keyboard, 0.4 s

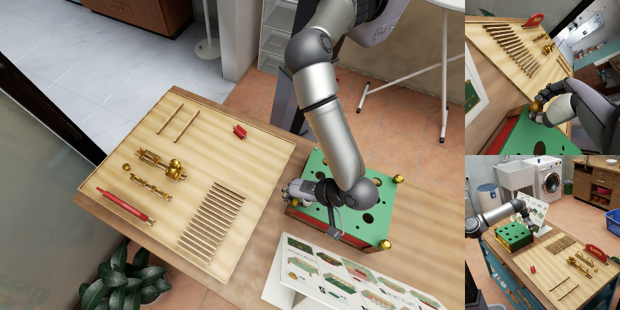R 153 631 199, 0 100 0, -85 0 52, 19, tips 11 19 104, 20 51 105, 5 52 105, -8 34 50. Base. Camera 748, -2 88 48, 100 3 0

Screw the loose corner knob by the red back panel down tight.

> d2 f1 w1 i1 e44 x15 thumb 1 1 0 ring 0 1 -2
